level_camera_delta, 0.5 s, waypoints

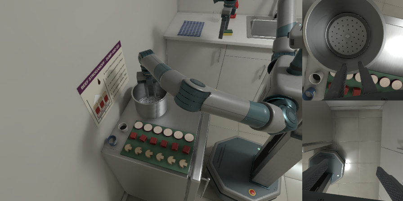R 437 595 1156, 0 100 0, 48 0 88, 128. L -63 739 738, 0 100 0, 100 0 3, 30. Base. Camera 939, -6 73 68, 100 9 0

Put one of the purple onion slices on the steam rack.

R500500500500500500500 L518576399500453500536 B500500500
